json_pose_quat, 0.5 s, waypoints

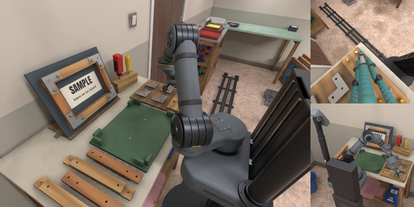R 288 -354 42, -33 -59 -74, -94 11 33, 26. Base. Camera 124 487 582, 32 -72 -62, -89 -46 7
{"arm": {"position": [0.288, -0.354, 0.042], "rotation": [0.349, 0.660, -0.658, 0.096], "gripper": 0.026}, "base": [0.000, 0.000, 0.000]}

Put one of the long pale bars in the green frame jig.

{"arm": {"position": [0.297, -0.305, 0.072], "rotation": [0.344, 0.662, -0.659, 0.095], "gripper": 0.060}, "base": [0.000, -0.001, 0.000]}
